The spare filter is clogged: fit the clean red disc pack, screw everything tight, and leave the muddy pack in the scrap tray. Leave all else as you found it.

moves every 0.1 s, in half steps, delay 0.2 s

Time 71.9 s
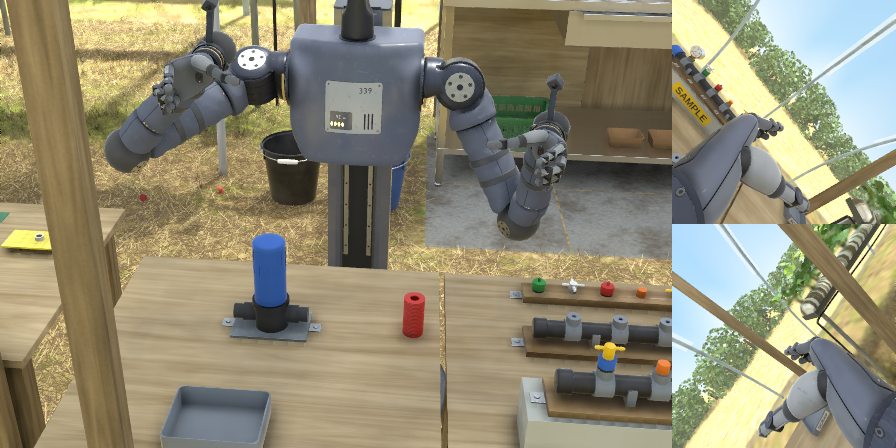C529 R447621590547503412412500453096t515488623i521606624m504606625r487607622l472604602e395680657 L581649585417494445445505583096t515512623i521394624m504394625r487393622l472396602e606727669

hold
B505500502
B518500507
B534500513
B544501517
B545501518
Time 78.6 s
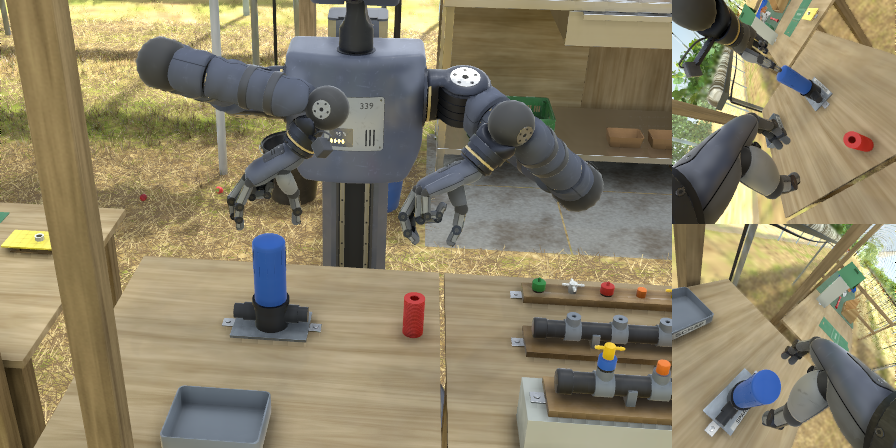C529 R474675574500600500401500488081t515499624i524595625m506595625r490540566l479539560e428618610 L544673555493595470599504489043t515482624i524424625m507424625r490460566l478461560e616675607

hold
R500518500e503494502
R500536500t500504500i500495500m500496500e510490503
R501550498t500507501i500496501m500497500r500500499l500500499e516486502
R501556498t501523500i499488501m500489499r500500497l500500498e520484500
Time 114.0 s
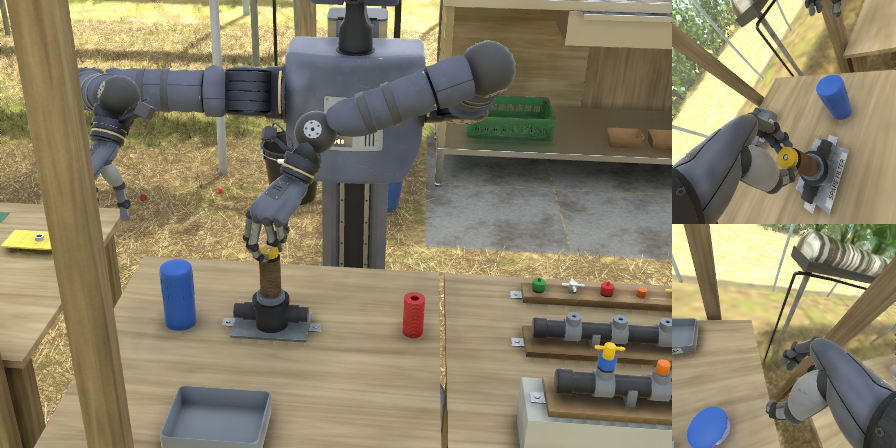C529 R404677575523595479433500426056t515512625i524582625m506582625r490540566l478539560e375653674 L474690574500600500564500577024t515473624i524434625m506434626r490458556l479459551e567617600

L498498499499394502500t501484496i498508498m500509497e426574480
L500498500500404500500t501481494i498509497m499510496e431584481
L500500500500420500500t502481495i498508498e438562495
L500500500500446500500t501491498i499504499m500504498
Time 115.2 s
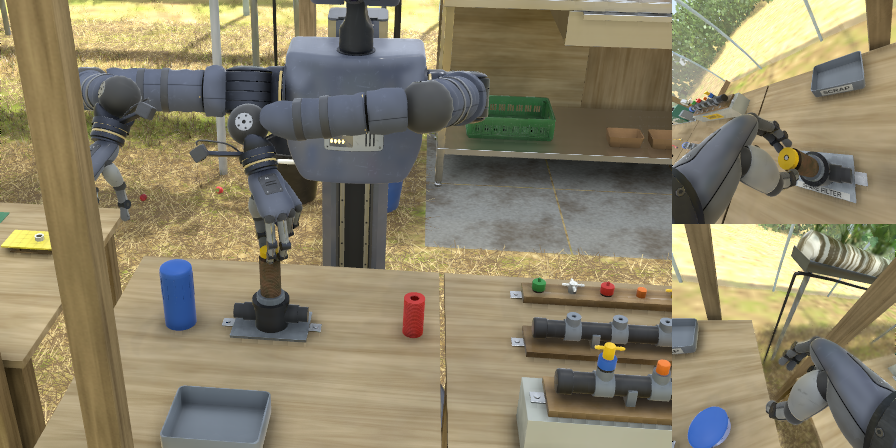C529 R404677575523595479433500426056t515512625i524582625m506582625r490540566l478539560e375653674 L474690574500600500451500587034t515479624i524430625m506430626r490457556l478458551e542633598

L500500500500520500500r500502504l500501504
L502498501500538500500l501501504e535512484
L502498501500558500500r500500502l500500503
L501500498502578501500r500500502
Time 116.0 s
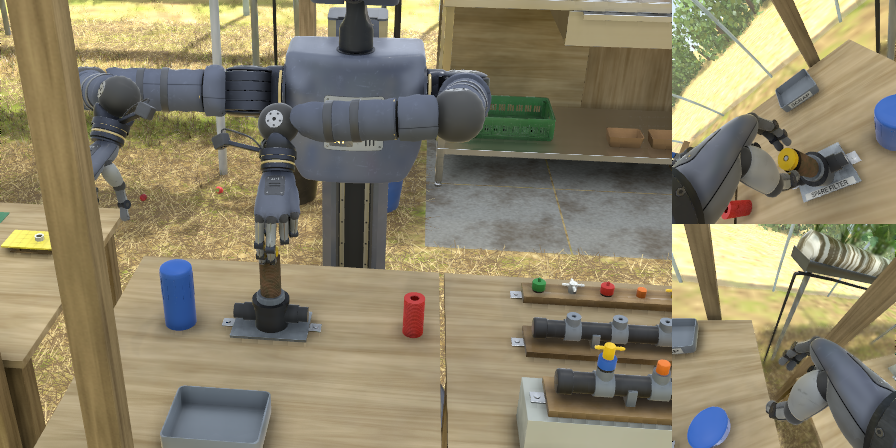C529 R404677575523595479433500426056t515512625i524582625m506582625r490540566l478539560e375653674 L474690573500600500511500599038t515480624i524427625m506427626r490461565l478461559e558635593

L500500500502596501500
L500500500502592501500
L500500500502588501500
L501500498502586501500
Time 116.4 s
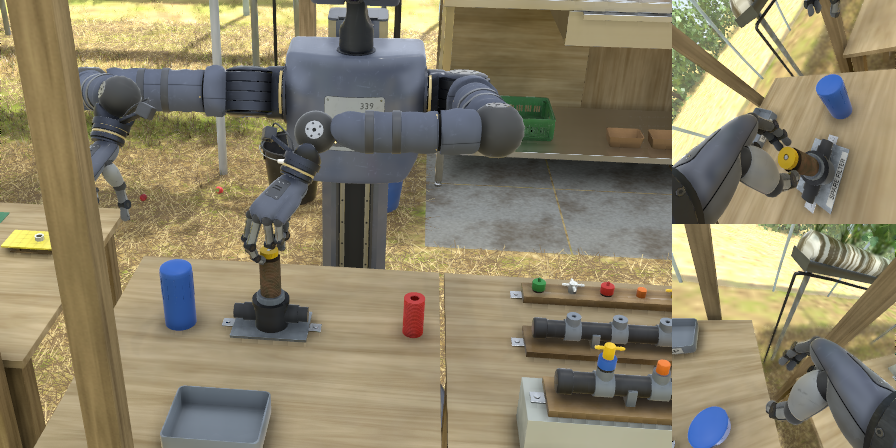C529 R404677575523595479433500426056t515512625i524582625m506582625r490540566l478539560e375653674 L474690574501600500576499565038t515480624i524427625m506427626r490460566l479461560e574642591

L500500500500586500500
L500500500500588500500
L500500500500594500500e445530495
L500500500500600500500e426514500
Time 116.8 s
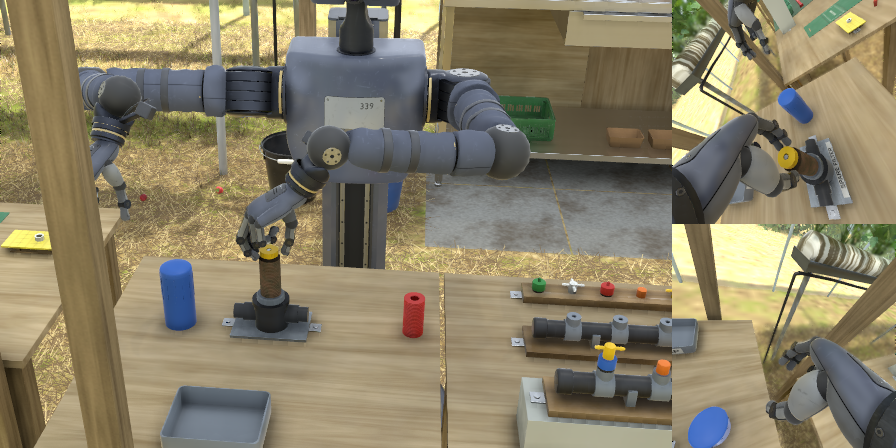C529 R404677575523595479433500426056t515512625i524582625m506582625r490540566l478539560e375653674 L474690574501600500600499506038t515480624i524427625m506427626r490460566l479461560e575652590

Re500502500 L499502502500604500500e408494507
L499502502500602500500e395466514
L500498500499590502500e398456519
L500496500499574502500t500497500i499502500m500503500
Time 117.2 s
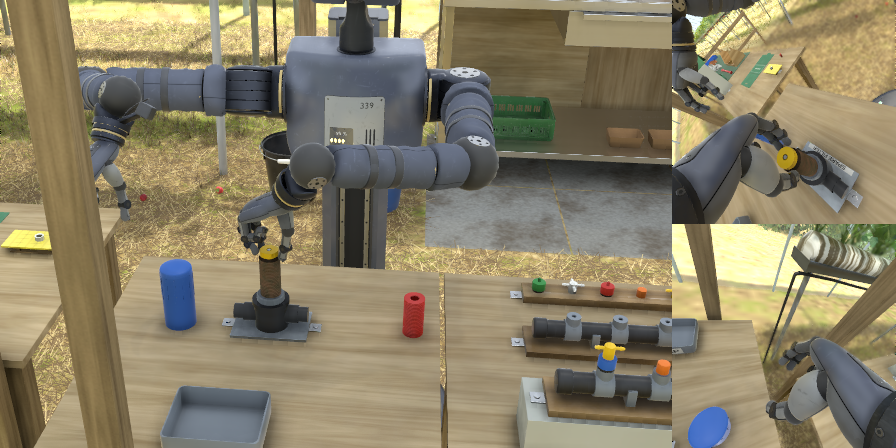C529 R404677575523595479433500426056t515512625i524582625m506582625r490540566l478539560e375653674 L474690574501600500579500438038t515480624i524427625m506427626r490460566l479461560e560655591

L501498498500552500500t500489500i499511500m500512500
L501500498498532499500t500488500i500512500m500513500
L501500498498512499500t500494500i500506500m500505499
L501502498498496499500t500493498i500499499m500501498r500500499l500500499
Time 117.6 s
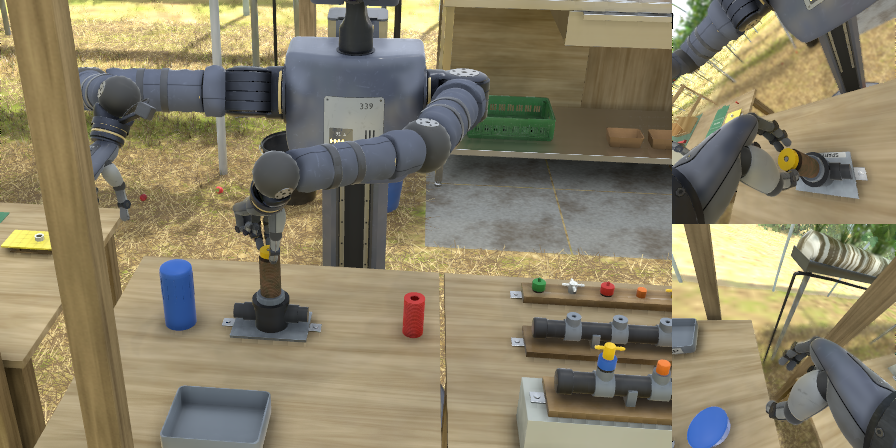C529 R404677575523595479433500426056t515512625i524582625m506582625r490540566l478539560e375653674 L474690574500600501534501406032t515477625i524430625m506430626r490460566l479461560e541650595

L501502498500472500500t501483495i499503498m499505496r500500497l501500497e538498484
L501502498500448500500t502478492i498507497m499509495
L503500500500424500500r500500497
L502500501499406502500t502478493i498512497m500513496r500500497l501499497e615494476
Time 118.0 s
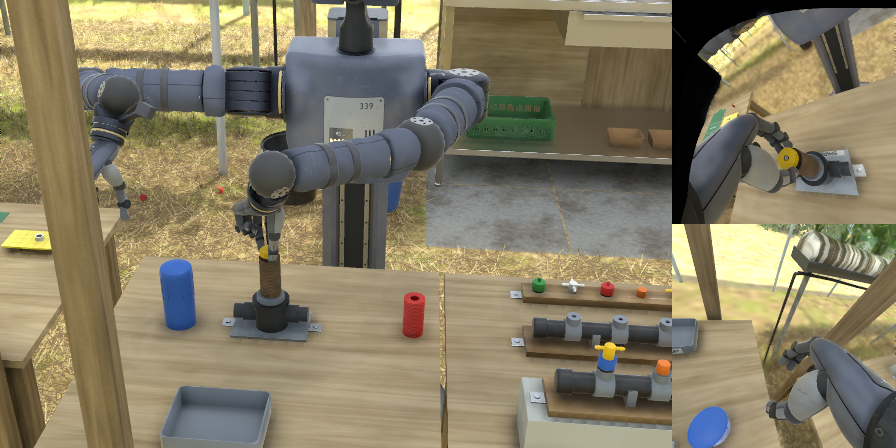C529 R404677575523595479433500426056t515512625i524582625m506582625r490540566l478539560e375653674 L474690573500600500537500407026t515474625i524433625m506433625r490460565l479461559e542649595

L500500503499396502500
L500498503500392500500r500500497e600460499
L500498500500400503500t503478493r499500497l500500498e574434510
L500500500500412503500e542414518
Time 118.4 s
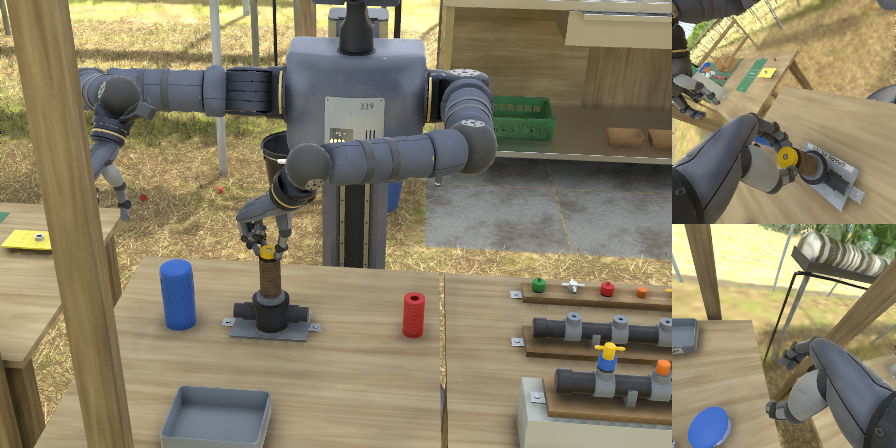C529 R404677575523595479433500426056t515512625i524582625m506582625r490540566l478539560e375653674 L474690573501600499586499449024t514472624i524434625m506434625r491460561l480460555e564648591

L500500500500418500500t504477493r500499497l500500498
L500500500500420500500
L500500500500424500500
L500500500500426500500t504477493r499499499l500499499e452400549
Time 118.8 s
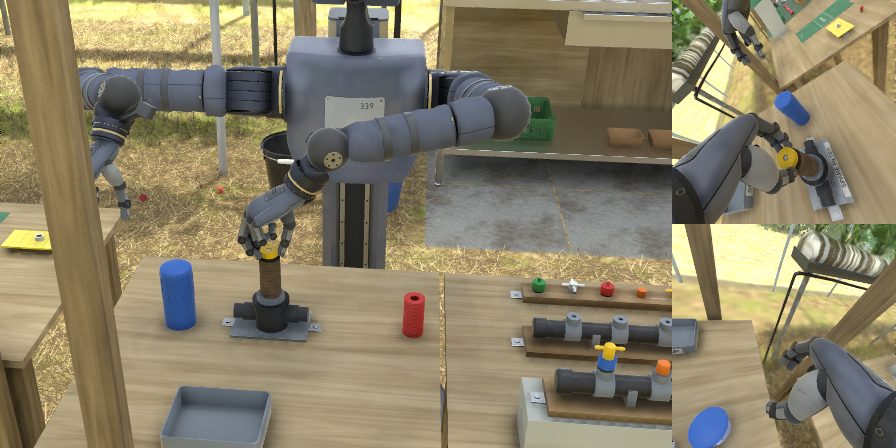C529 R404677575523595479433500426056t515512625i524582625m506582625r490540566l478539560e375653674 L474690574500600500599500515024t514473624i524435625m506434625r490460558l479460553e575631594

L500500500500424500500e444420545
L500500500500422500500e452460526
L500500500500416500500r500498499l500499499e449488513
L501500498500404500500e443516498
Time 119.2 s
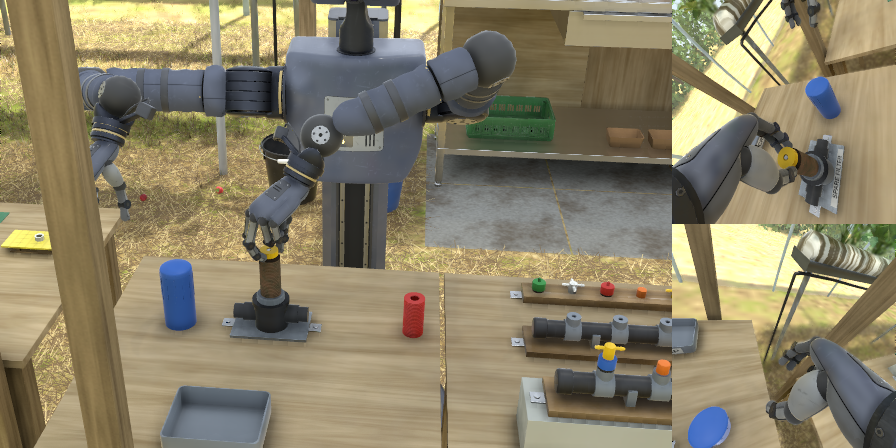C529 R404677575523595479433500426056t515512625i524582625m506582625r490540566l478539560e375653674 L474690574500600500576500565024t514473624i524434625m506434625r490459557l479459551e566611603

L500500500500394500500e439550480
L498500499500392500500e435576469
L500498500500402500500e434584474
L500498500500416500500e444580481
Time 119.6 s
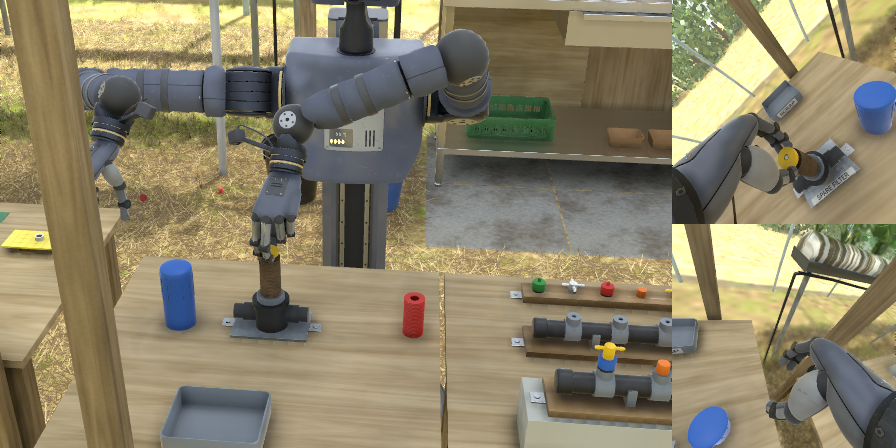C529 R404677575523595479433500426056t515512625i524582625m506582625r490540566l478539560e375653674 L474690574500600500516500599024t515473624i524434625m506434625r490457556l478458551e555614603

L500500500500440500500t502488497i499505499m500506498e457562489
L503500500500468500500t501500500i500499500m500501500e477538494
L503500500500488500500t500502500i500498500m500499500
Lt500502500i500497500m500497500
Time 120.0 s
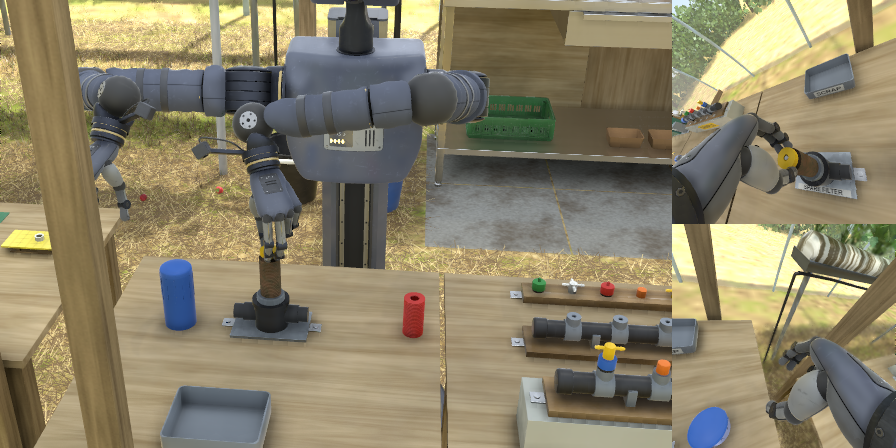C529 R404677575523595479433500426056t515512625i524582625m506582625r490540566l478539560e375653674 L474690574500600500456500590024t514473624i524435625m506434626r490457556l478458551e543630598

L500500500t500503500i500496500m500496500
Lt500505500i500495500m500494500r500501502l500501501
Lt501504500r500504504l501502505
Lt501502500r500501505l500501504
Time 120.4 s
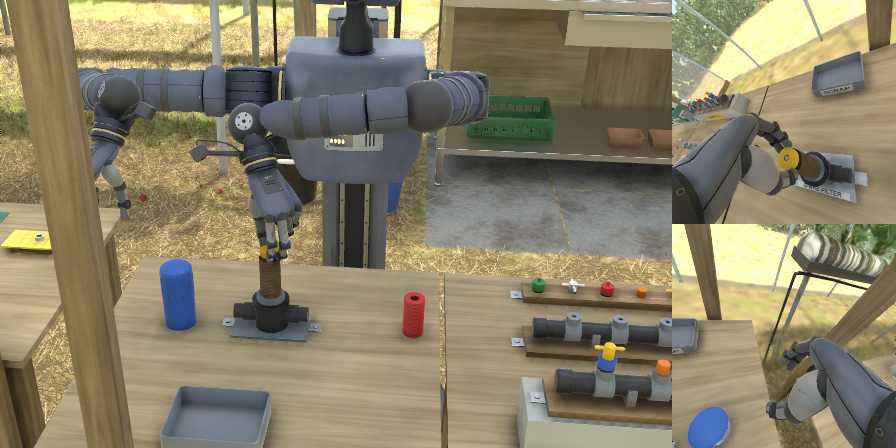C529 R404677575523595479433500426056t515512625i524582625m506582625r490540566l478539560e375653674 L474690574500600500452500587030t514477624i524431625m506431626r490457556l478458551e542632598

Lr500501503l501502504
L502500501500506500500t500499500r500499505l500501504
L500500500500516500500l501501504
L500500500500538500500l500499503e533506488
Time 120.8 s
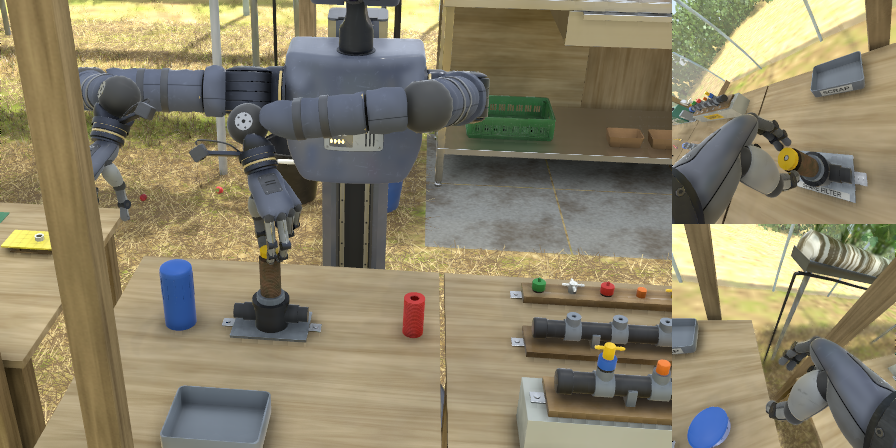C529 R404677575523595479433500426056t515512625i524582625m506582625r490540566l478539560e375653674 L474690574500600500452500588038t515480624i524428625m506427626r490459560l478460555e542632598

L500500500500560500500r500500502l500500502e556520478
L503500500500578500500l500500501
L503500500502592501500r500501501
L502500501502600501500r500501501
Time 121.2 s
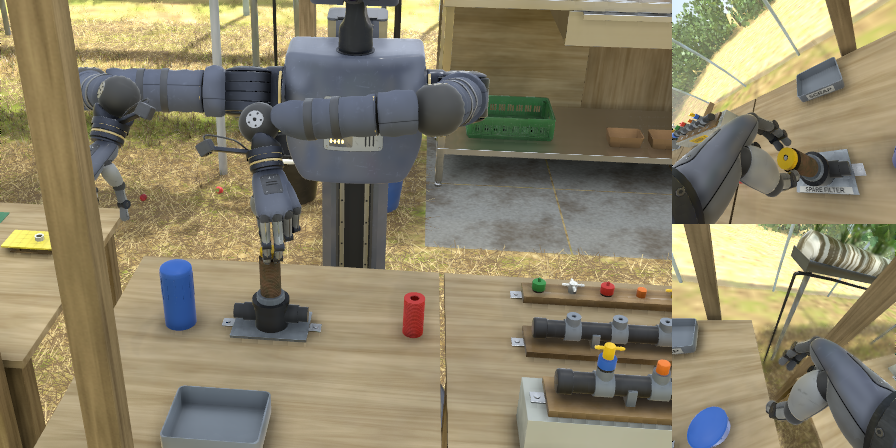C529 R404677575523595479433500426056t515512625i524582625m506582625r490540566l478539560e375653674 L474690574500600500477500597037t515479624i524428625m506427626r490459565l478461559e549634595

L502500501500602500500
L500500500500600500500e576524494
L500500500500596500500
L500500500502592501500
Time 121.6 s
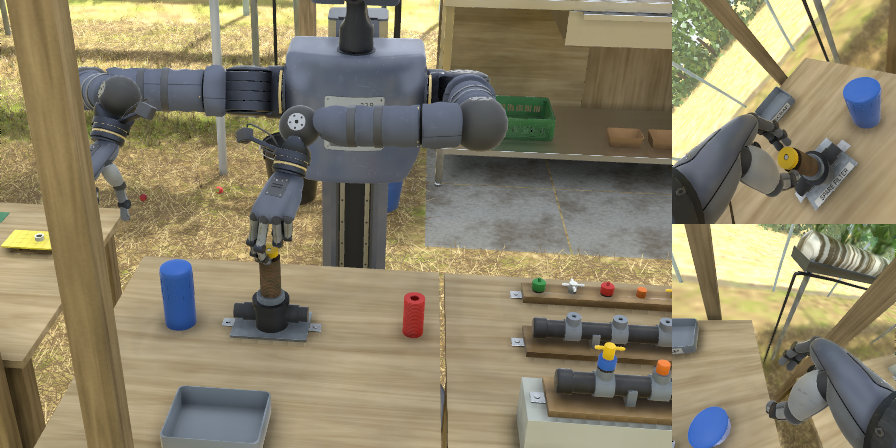C529 R404677575523595479433500426056t515512625i524582625m506582625r490540566l478539560e375653674 L474690574501600500547500588037t515479624i524428625m506427626r490460566l478461559e567639592

L500500500502588501500
L501500498502586501500
L501500498500586500500
L500500500500588500500
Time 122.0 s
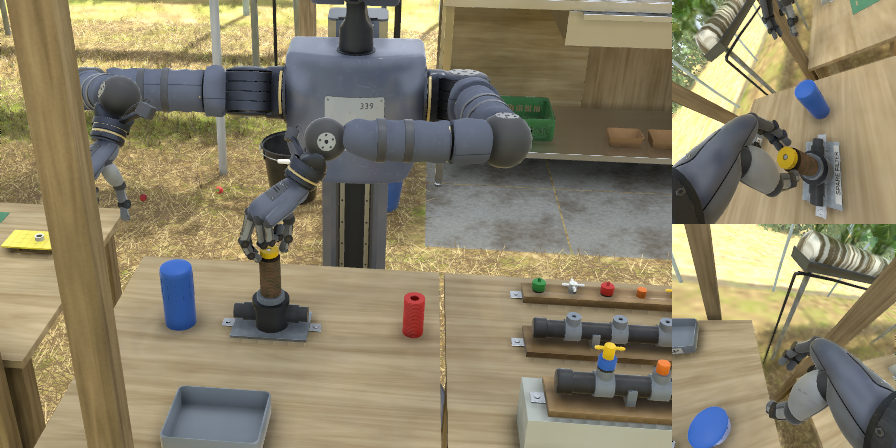C529 R404677575523595479433500426056t515512625i524582625m506582625r490540566l478539560e375653674 L474690574501600500593499537037t515479624i524428625m506427626r490460566l478461559e577646591

Re502500501 L500500500500594500500e444530497
L500500500500600500500
Re502500501 L499500502500602500500e407494505
L499502502500602500500e393460513
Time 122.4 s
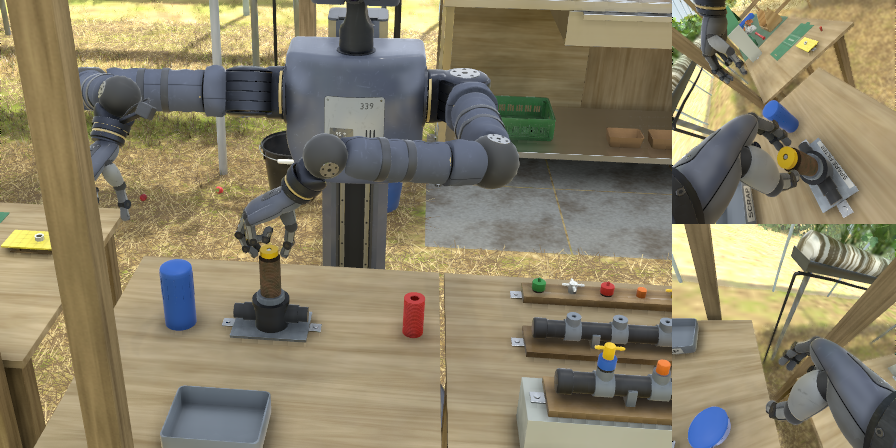C529 R404677575523595479433500426056t515512625i524582625m506582625r490540566l478539560e375653674 L475690574501600500598500481037t515479624i524428625m506427626r490460566l478461559e570655590

L500500500500592500500e397454524
L500496500499576502500t500497500i500503500m500504500
L500498500499552502500t500489500i500511500m500512500
L501500498498530499500t500488500i500512500m500513500
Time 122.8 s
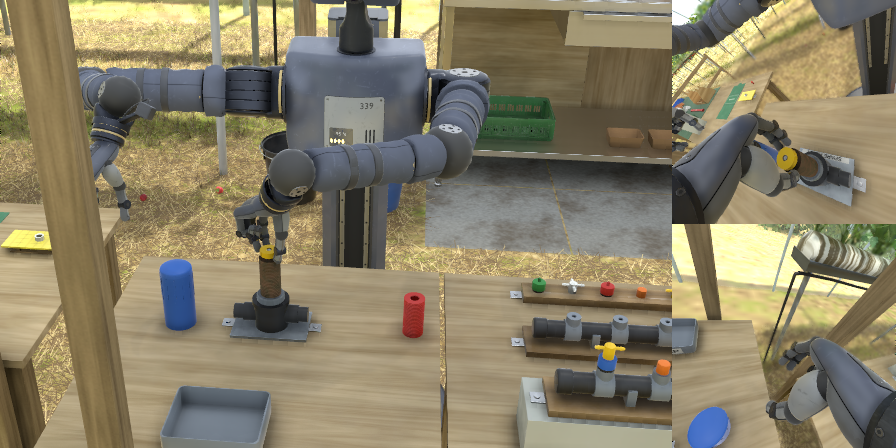C529 R404677575523595479433500426056t515512625i524582625m506582625r490540566l478539560e375653674 L474690574500600500559500419037t515479624i524428625m506427626r490460566l478461559e549650593

Lt500498500i500501500m500501499
L501502498498496499500t500492497i499500498m500501497r500500499l500500499
L501502498500472500500t501483494i498504497m499505495r500500497l501500497
L501500498500448500500t502478493i498508497m499509496e573500476
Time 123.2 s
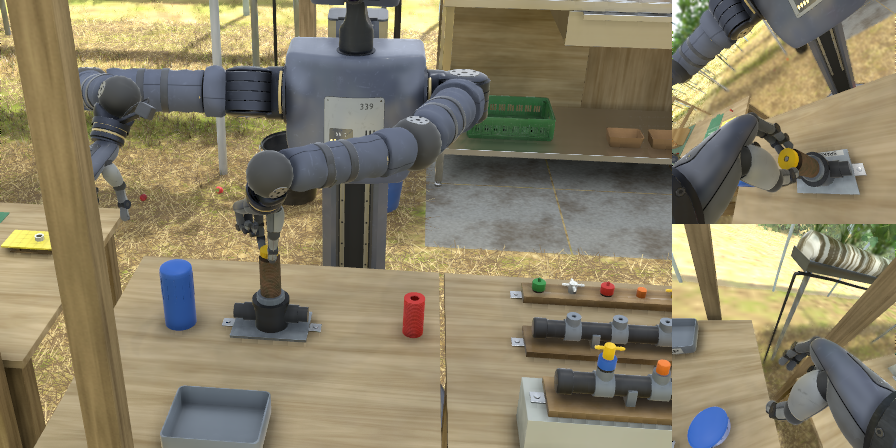C529 R404677575523595479433500426056t515512625i524582625m506582625r490540566l478539560e375653674 L474690574500600500528500404026t515475626i524435626m507434627r490460566l478461559e538649596

L502500501500424500500t502480494r500500497
L502498501500404500500t502480494i499511498m500511497r500500497l501499497e617492477
L500498500499396502500
L500498500499394502500r500500497e598462498
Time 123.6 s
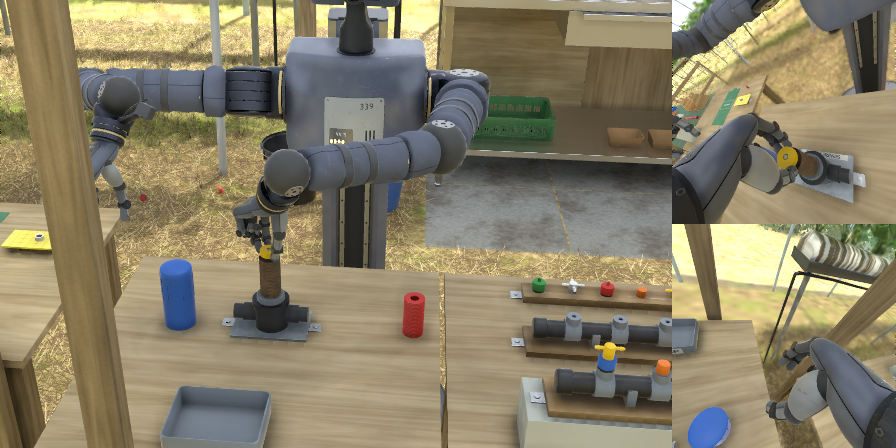C529 R404677575523595479433500426056t515512625i524582625m506582625r490540566l478539560e375653674 L474690573501600500560499420025t515472624i523433625m506433625r490460563l479461557e552649592

L500498500500400503500r500500497l500500498e574432510
L500500500500410503500
L500500500500418500500e520406526
L500500500500422500500i498509497r500499498l500499498
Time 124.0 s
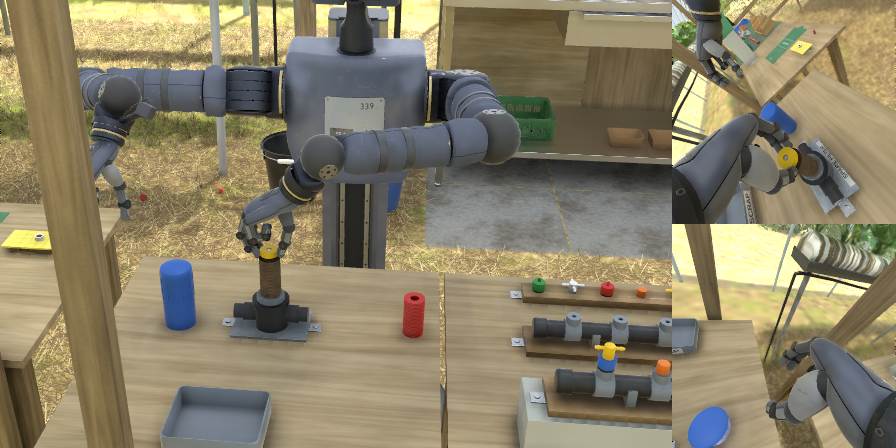C529 R404677575523595479433500426056t515512625i524582625m506582625r490540566l478539560e375653674 L474690574501600500599500484024t515473624i524434625m506433625r490460560l479460554e573641591

L500500500500424500500
L500498500500424500500
L500500500500424500500r499499499l500499499
L501500498500424500500e452460526
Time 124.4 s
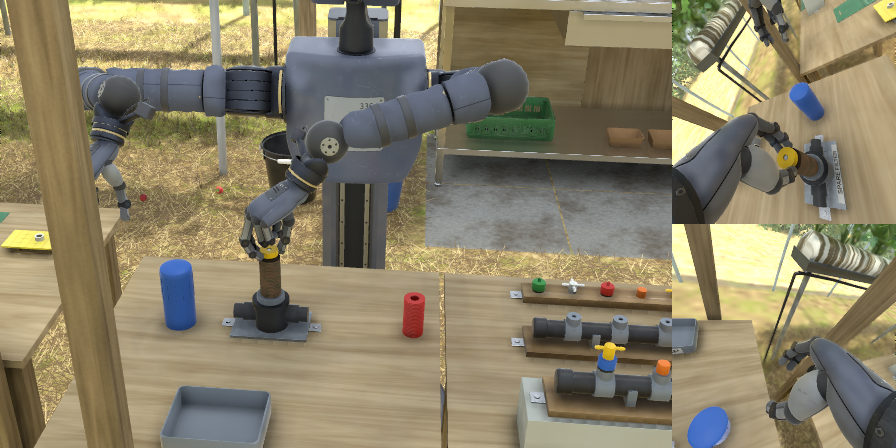C529 R404677575523595479433500426056t515512625i524582625m506582625r490540566l478539560e375653674 L474690574500600500591500542024t514473624i524434625m506433625r491459557l479459552e573620598

L501498498500416500500e450488512
L501500498500402500500r500498499e445518495
L501500498500394500500e439550480
L501498498499392502500e435576472
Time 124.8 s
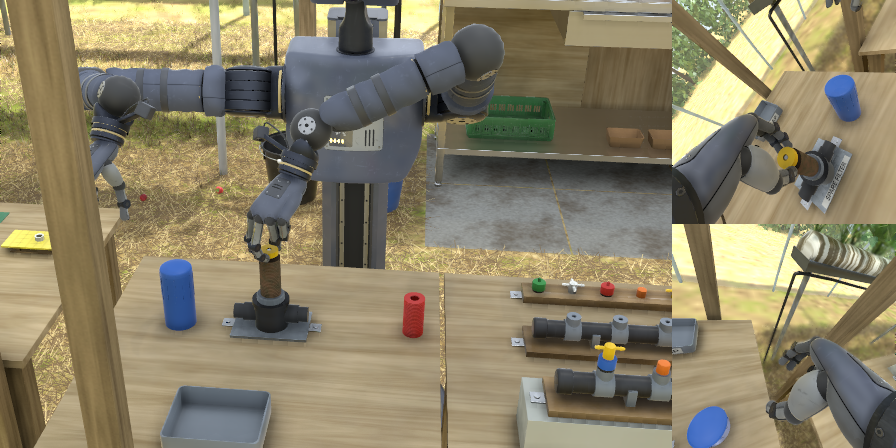C529 R404677575523595479433500426056t515512625i524582625m506582625r490540566l478539560e375653674 L474690574500600500553500585024t515473624i524434625m506433625r490459556l478458551e562610604

L501498498500402500500e436584475
L501498498500418500500e440578483
L503498500500440500500t502489497i499505499m500505498e456558491
L503498500500468500500t501500500i500499500m500501500
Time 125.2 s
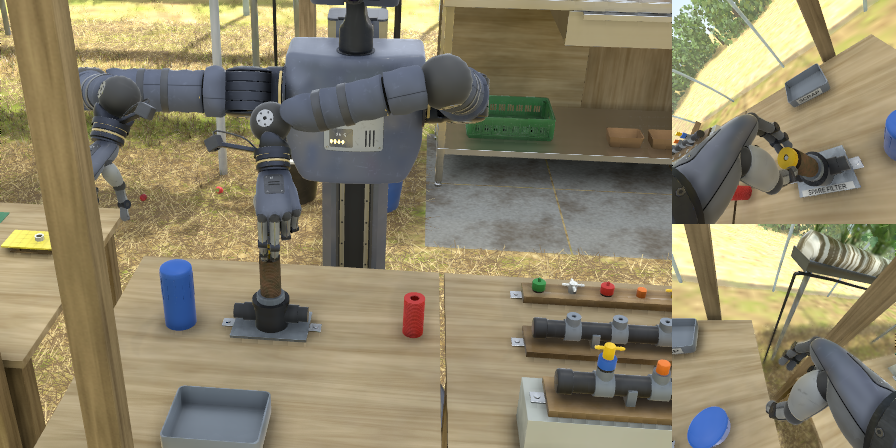C529 R404677575523595479433500426056t515512625i524582625m506582625r490540566l478539560e375653674 L474690574500600500479500598024t515473624i524434625m506434625r490457556l478458551e549624599

L503500500501486498500t500501500i500498500m500498500
L502500501t500502500i500497500m500497500
L500500500500500500500t500503500i500496500m500496500
Lt500503500i500496500m500496500
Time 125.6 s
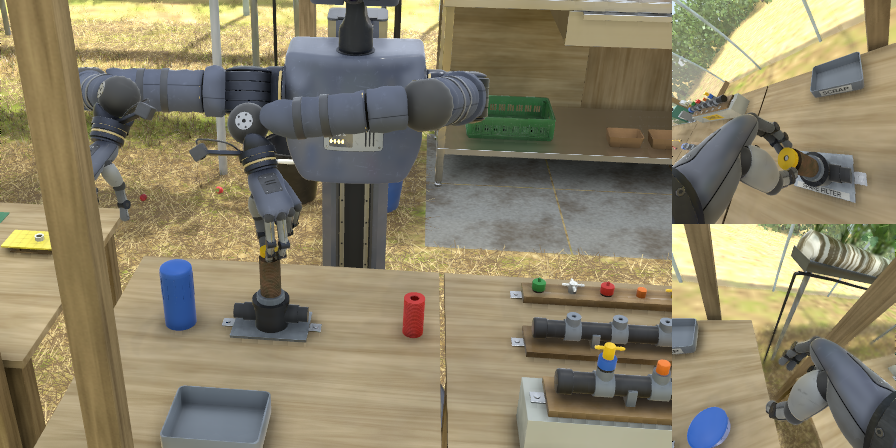C529 R404677575523595479433500426056t515512625i524582625m506582625r490540566l478539560e375653674 L474690574500600500452500588027t515475624i524434625m506433625r490457556l478458551e542632598

Lm500497500
Li500498500m500498500r500501502l500501501
L502500501500506500500r500502506l500502505
L502500501500516500500r500502504l500501504
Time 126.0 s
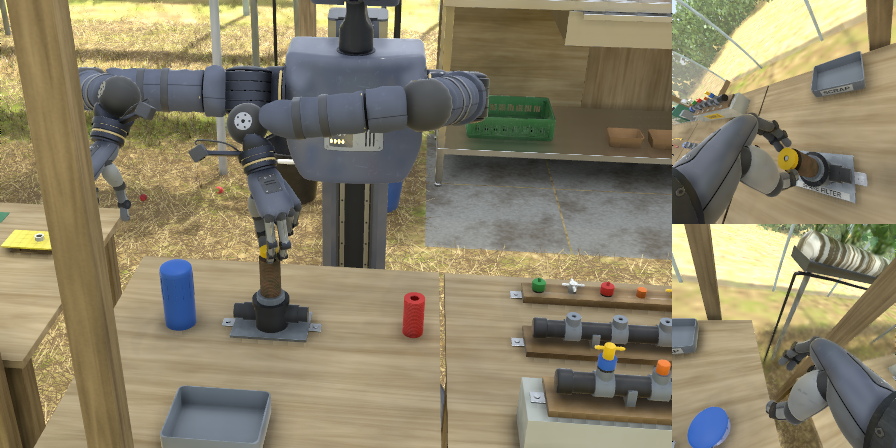C529 R404677575523595479433500426056t515512625i524582625m506582625r490540566l478539560e375653674 L474690573500600500451500587035t515478624i524429625m506428625r490457556l478458551e542632598

L502500501500532500500i500499500r500501507l501501506e531512486
L500500500500554500500r500501505
L501500498500576500500l501501504e569516478
L502500501502592501500r500500502l500500502e587534474
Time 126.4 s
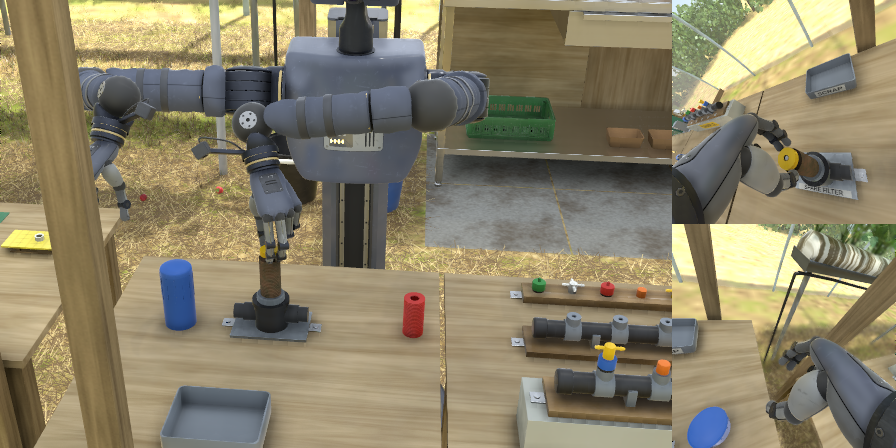C529 R404677575523595479433500426056t515512625i524582625m506582625r490540566l478539560e375653674 L474690574500600500463500593036t515479624i524428625m506427625r490459561l478460555e545633597

L502500501502598501500
L501500498500600500500r500500501l500500501
L500500500500600500500
L500500503500600500500
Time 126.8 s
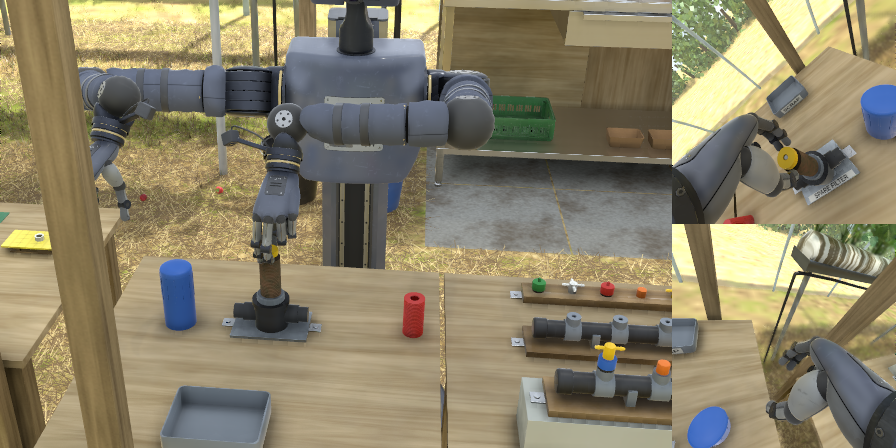C529 R404677575523595479433500426056t515512625i524582625m506582625r490540566l478539560e375653674 L474690574500600501526499596037t515479624i524427625m506427625r490460565l479461559e562638592

L500500500502596501500
L501498498502592501500
L501500498502590501500
L498500499502590501500
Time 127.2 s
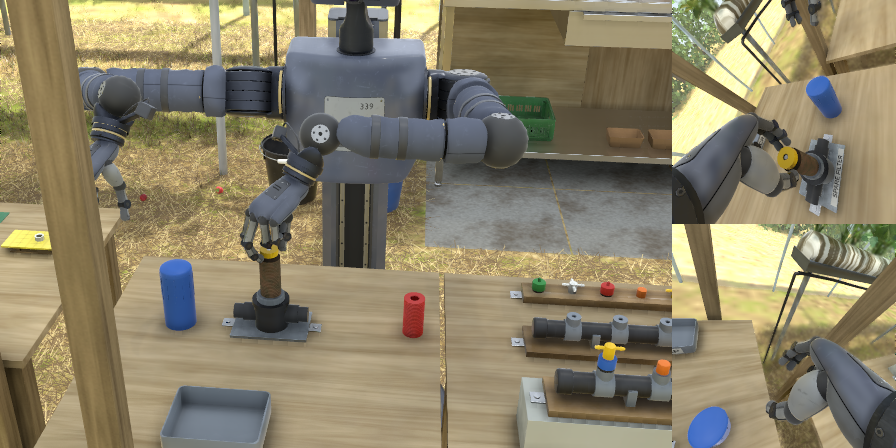C529 R404677575523595479433500426056t515512625i524582625m506582625r490540566l478539560e375653674 L474690574501600500580499560037t515479624i524427625m506427625r490460566l479461560e575646591

L497500500500590500500
L500500500500594500500e446524498
L502502501500600500500e426508500
Re499500502 L500500500500602500500e411484506
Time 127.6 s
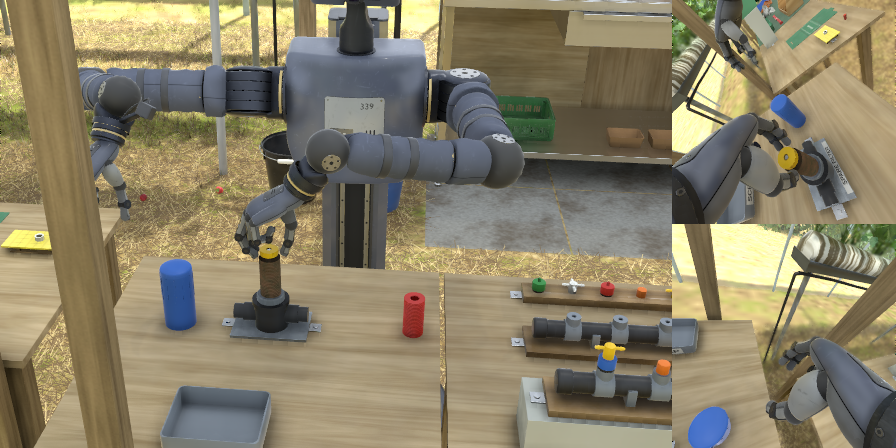C529 R404677575523595479433500426056t515512625i524582625m506582625r490540566l478539560e375653674 L474690573500600500600500498037t515479624i524427625m506427625r490460566l479461560e572656590

L499500502500602500500e395456514
L499498502499590502500e400456521
L500498500499574502500t500498500i500502500m500503500
L501498498500552500500t500489500i500510500m500511500
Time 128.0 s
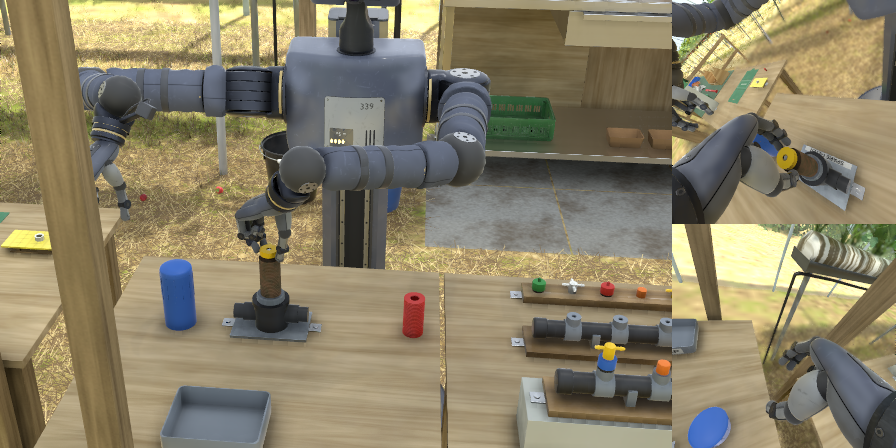C529 R404677575523595479433500426056t515512625i524582625m506582625r490540566l478539560e375653674 L474690574501600501565500424037t515479624i524427625m506427625r490460566l479461560e554652591

L501500498500532500500t500488500i500511500m500512500
L501500498498512499500t500501500i500511500m500506500
L500500500498496499500t500496499i499500500m500502499e506490499
L501502498498472499500t501486496i499504498m500506497r500500498l500500498e544490486
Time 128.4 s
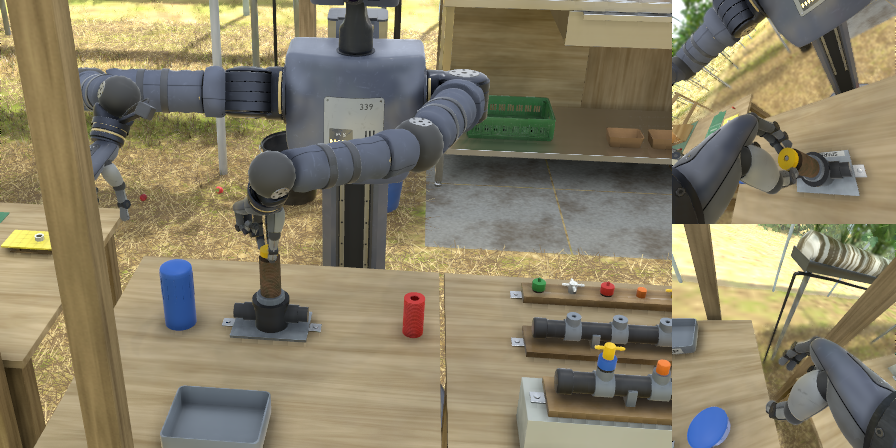C529 R404677575523595479433500426056t515512625i524582625m506582625r490540566l478539560e375653674 L474690574499600501529501404026t515475625i524434625m507434626r490460566l479461560e538650596

L502502497498448499500t502476493i498506497m499509496r500500497
L504502498500424500500t502474492i499510497m499511495l501500497e605498473
L503500500499404502500m499512495r500500497l501499497
L503500500499394502500r500500497
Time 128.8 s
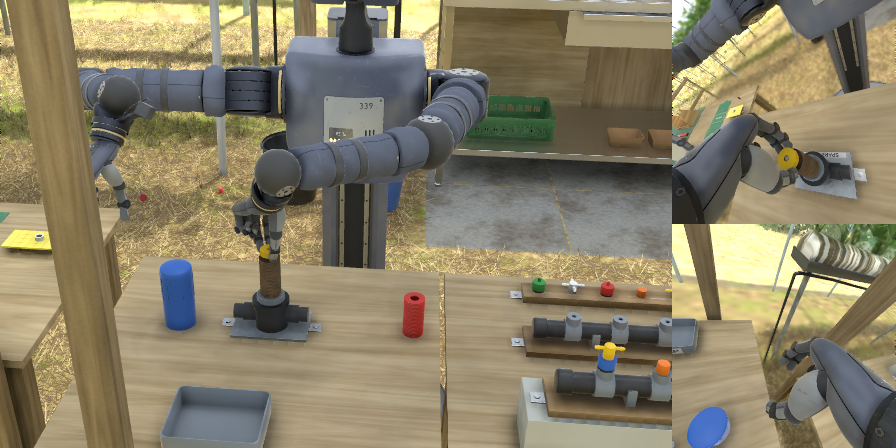C529 R404677575523595479433500426056t515512625i524582625m506582625r490540566l478539560e375653674 L474690574500600500541499409026t515475625i524434625m507434626r490460565l479461559e546648594

L502500501500392503500t503477493i498511497m500513495r500500497l501500498
L502500501500400503500t504477493r500500497l500500498e577442509
L502500501500410500500
L502500501500418500500r500499497l500500498
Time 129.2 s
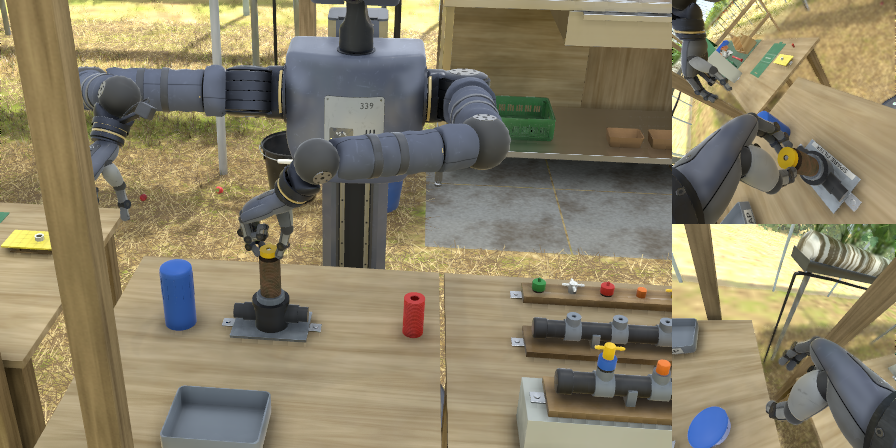C529 R404677575523595479433500426056t515512625i524582625m506582625r490540566l478539560e375653674 L474690574501600500594499467024t514473624i524434625m506434626r490460561l479460555e569645591

L502500501499422502500e498404532
L502500501499424502500l500499498
L502500501500424500500r499499498
L502500501500424500500
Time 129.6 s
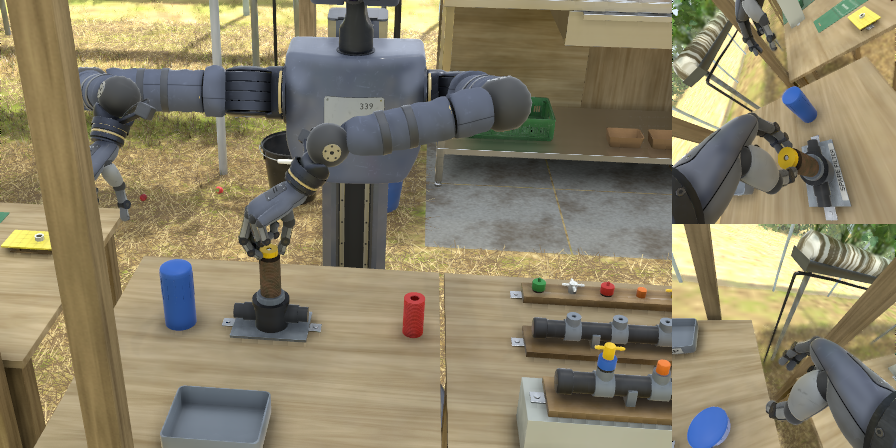C529 R404677575523595479433500426056t515512625i524582625m506582625r490540566l478539560e375653674 L474690573500600500598500522024t514473624i524434625m507434626r491459558l479460553e575627595

L500500500498424499500e451462523
L500500500498416499500r500498499l500499499
L500500500500404500500e436504503
L500500500498396499500e434544484
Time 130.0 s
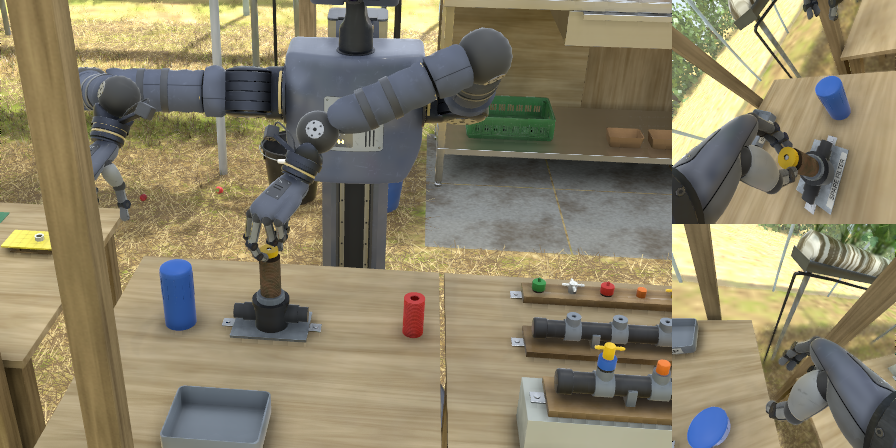C529 R404677575523595479433500426056t515512625i524582625m506582625r490540566l478539560e375653674 L474690573500600501571500571024t515473624i524434625m507434626r490458556l478459552e565612603

L498500499498392499500e433574472
L498500499498402499500e433584475
L500498500498418499500e440580483
L500500500500442500500t502488497i499505499m499506498e456560491
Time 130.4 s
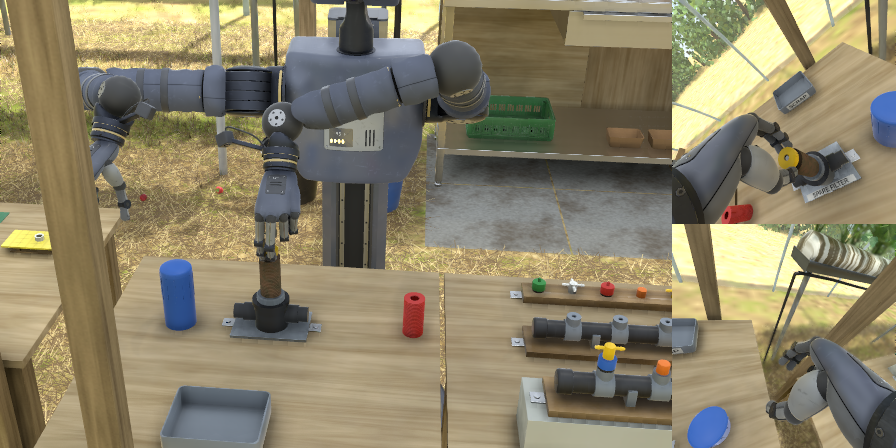C529 R404677575523595479433500426056t515512625i524582625m506582625r490540566l478539560e375653674 L474690574500600500496500600024t515474624i524434625m507435625r490457556l478458551e552619601

L500500500500468500500t501500500i500501500m500501500
L500500500500486500500t500502500i500498500m500499500
L500500500t500502500i500497500m501497500
Lt500503500i500496500m500496500
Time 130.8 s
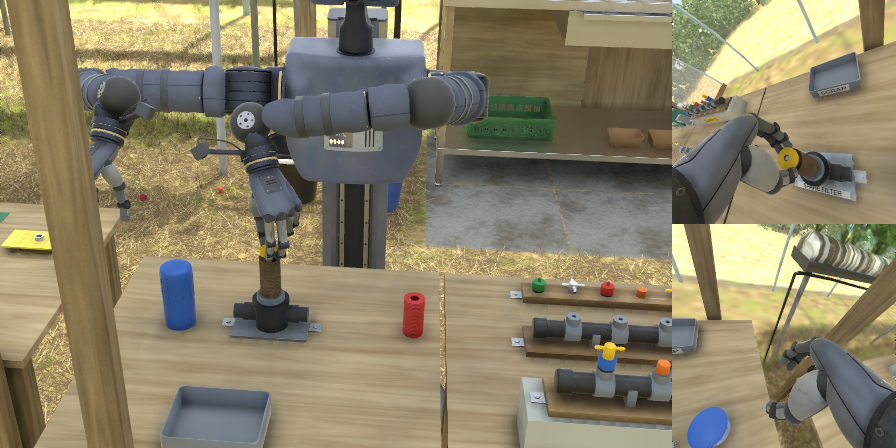C529 R404677575523595479433500426056t515512625i524582625m506582625r490540566l478539560e375653674 L474690574500600500453500588026t515475625i524434626m506434626r490457556l478458551e543631598

Lt500505500i500495500m500493500r500501502l500501501
Lt500504500m500495500r500504504l501503503
Lt500501500r500501505l500501504
Lr500501503l500501503
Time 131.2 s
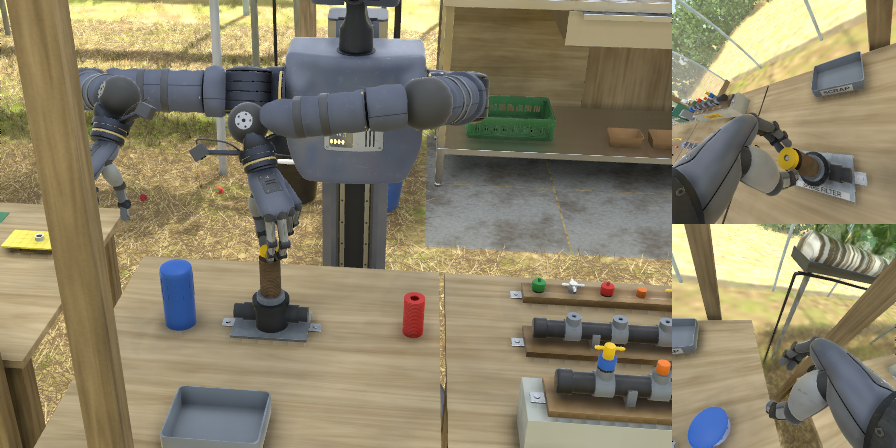C529 R404677575523595479433500426056t515512625i524582625m506582625r490540566l478539560e375653674 L474690574500600500451500587032t515477625i524430626m507431626r490457556l478458551e542631599

L500500500500508500500r500499505l500499504
L500500500500518500500l501501505e515508491
L500500500500538500500e532522482
L502500501500558500500r500500502
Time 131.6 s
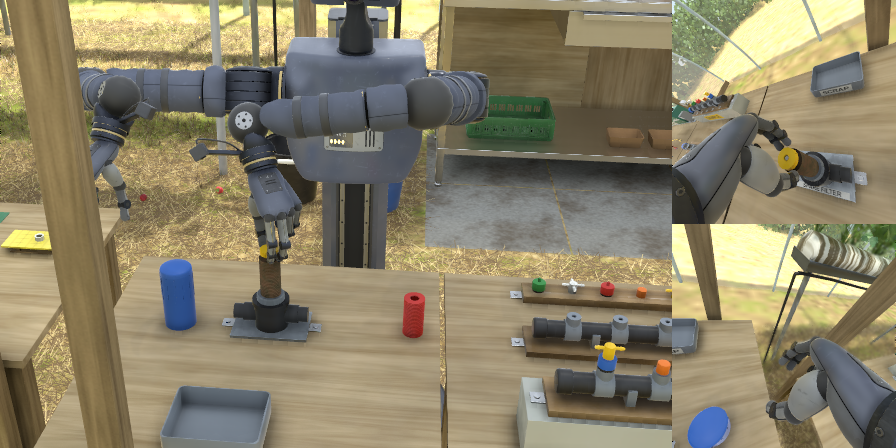C529 R404677575523595479433500426056t515512625i524582625m506582625r490540566l478539560e375653674 L474690574500600500453500589038t515480625i524427626m507427626r490459561l478460555e543631598

L503500500500578500500e574520477
L503500500500594500500r500501501e585532476
L502500501500600500500r500501501
L502500501500600500500
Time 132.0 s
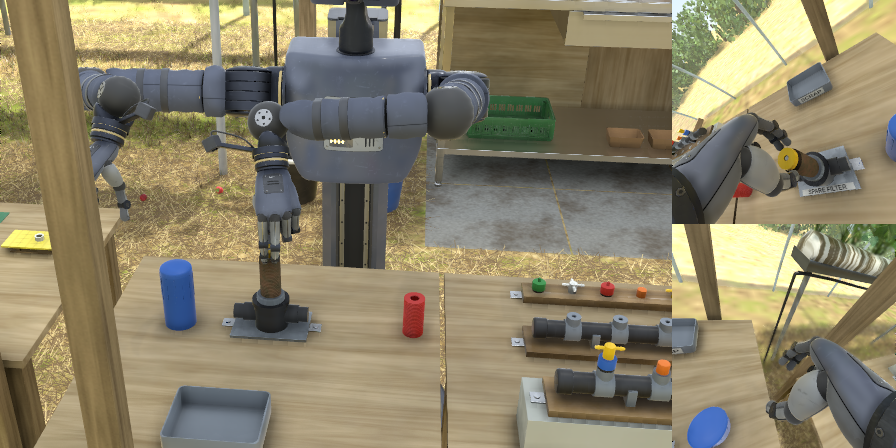C529 R404677575523595479433500426056t515512625i524582625m506582625r490540566l478539560e375653674 L474690574500600500484500599038t515479625i524427626m507427626r490459565l479461559e553635594

L500500500502600501500
L500500500502600501500
L501500498502596501500
L501500498500592500500
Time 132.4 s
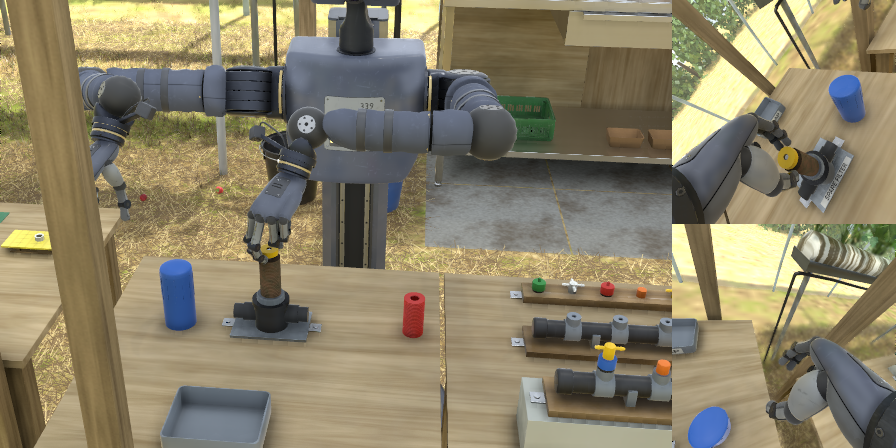C529 R404677575523595479433500426056t515512625i524582625m506582625r490540566l478539560e375653674 L474690574501600500555500583038t515479625i524427626m507427626r490460566l479461559e571643591

L500500500500588500500
L499500502502588501500
L498500499502590501500
L501500498500596500500e443518498
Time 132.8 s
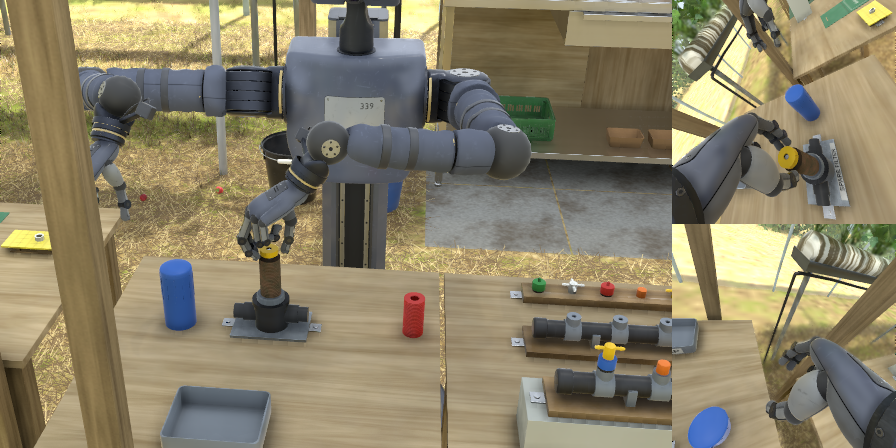C529 R404677575523595479433500426056t515512625i524582625m506582625r490540566l478539560e375653674 L475690574501600500598499519038t515479625i524427626m507427626r490460566l479461559e576651590

L500500500498600499500
Re502500501 L499500502500602500500e407476508
L498502503500602500500e400452518
L500498500499588502500
